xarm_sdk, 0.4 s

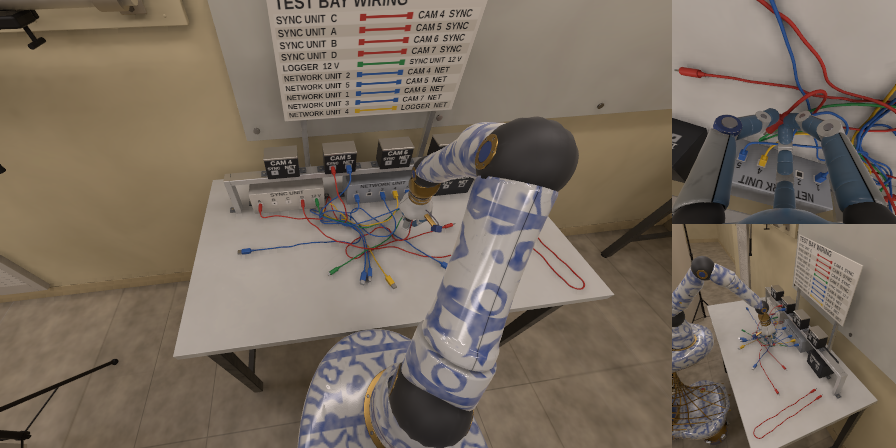R 533 -164 869, 19 -9 -98, 21 98 -5, 4, tips 0 -15 146, 5 5 144, -6 6 144. Base. Head -8 50. Camera 16 140 1524, 64 -9 -77, -14 -99 0
arm.set_servo_cartesian([533.0, -163.7, 869.0, -177.3, 11.9, 168.6])
arm.set_gripper_position(27)
arm.move_thumb(0.0, -15.1, 145.7)
arm.move_index(4.9, 5.2, 144.5)
arm.move_middle(-6.3, 5.6, 144.0)
base.move(0.0, 0.0, 0.0)
head.move(-8.0, 50.0)

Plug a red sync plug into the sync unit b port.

arm.set_servo_cartesian([512.1, -87.6, 871.3, -177.7, 12.3, 198.7])
arm.set_gripper_position(56)
arm.move_thumb(0.0, 4.6, 134.8)
arm.move_index(-15.9, -8.8, 127.6)
arm.move_middle(13.5, -7.4, 128.9)
